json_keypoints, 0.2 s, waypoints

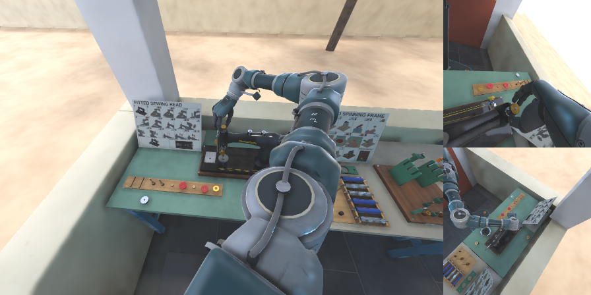R 383 -524 300, 2 5 -100, 31 95 5, 27, tips 15 26 125, 24 68 125, 7 68 125, -10 40 66, -21 39 60. Base. Head -57 50. Camera 95 -72 795, 35 -53 -77, -84 -55 0
{"arm": {"points": [381.1, -530.3, 419.7, 376.0, -546.4, 298.6, 390.4, -502.2, 301.1], "thumb": [15.0, 26.3, 124.6], "index": [24.0, 67.7, 125.4], "middle": [6.8, 67.9, 125.1], "ring": [-9.7, 40.0, 66.3], "little": [-21.4, 38.8, 59.8]}, "base": [0.0, 0.0, 0.000], "head": [-0.990, 0.875]}

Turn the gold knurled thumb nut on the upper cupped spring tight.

{"arm": {"points": [379.2, -528.9, 419.7, 371.3, -539.7, 298.8, 395.2, -508.9, 300.8], "thumb": [15.0, 28.9, 124.5], "index": [24.0, 62.8, 125.4], "middle": [6.8, 63.0, 125.1], "ring": [-9.9, 40.5, 65.6], "little": [-21.1, 38.8, 58.5]}, "base": [0.0, 0.1, 0.000], "head": [-0.983, 0.872]}
